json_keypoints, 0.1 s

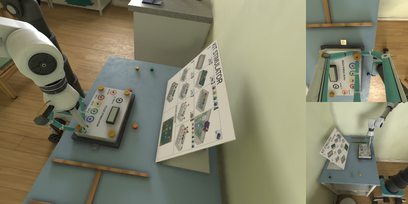R 368 -405 65, 0 0 -100, -87 50 0, 34, tips 0 -24 200, 20 11 200, -20 12 199. Base. Camera 627 -631 557, -4 62 -78, 98 16 8
{"arm": {"points": [368.8, -405.2, 184.5, 391.7, -418.6, 64.5, 345.2, -391.8, 64.6], "thumb": [0.0, -23.6, 199.6], "index": [20.2, 11.2, 199.7], "middle": [-19.8, 11.8, 199.3]}, "base": [0.0, 0.0, 0.000]}

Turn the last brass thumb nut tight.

{"arm": {"points": [368.9, -405.9, 185.2, 395.4, -402.9, 65.1, 341.6, -409.1, 65.3], "index": [20.4, 11.5, 199.8], "middle": [-20.1, 11.9, 199.4]}, "base": [0.1, 0.0, 0.000]}
